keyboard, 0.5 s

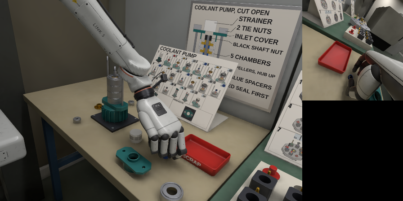R 78 440 561, 7 100 5, 62 0 -79, 14, tips 24 41 155, 25 91 157, 9 61 105, -14 57 94, -30 56 85. Base. Camera 457, 3 41 91, 100 -7 0

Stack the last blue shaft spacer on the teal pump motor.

> d1 f11 s1 x1
